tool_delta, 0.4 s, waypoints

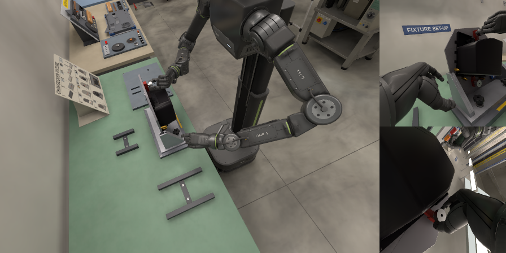R -228 527 611, -92 -19 -34, 36 -9 -93, 18, tips 12 18 104, 12 59 106, 6 38 53, -9 35 47, -18 36 43. L -76 662 405, -56 69 46, 82 54 19, 34, tips 13 -6 104, 13 -68 105, 6 -37 63, -8 -34 55, -18 -33 50. Base. Camera 1701, -9 82 57, 99 11 0

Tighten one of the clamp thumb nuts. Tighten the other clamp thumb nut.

R499499500498505489506t501496500i500505500m500500505r500499505l501498504 L542497516499475532494t500495500i500502500m500500500r500500500l500500500 B500500500
